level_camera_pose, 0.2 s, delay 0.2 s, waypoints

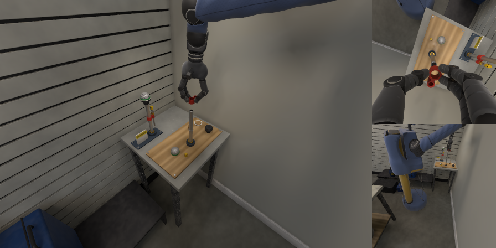R 29 369 624, -4 100 3, -92 -5 39, 20, tips 0 -22 176, 15 20 178, -15 22 178. Base. Head 11 40. Camera 1464, 0 65 76, 100 0 0
R507592406496600503408495539020t500500500i500500500m500500500 B500500500 E500500

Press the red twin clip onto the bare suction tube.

R507601406496600503408495539004t500520492i500486495m500483494 E498501
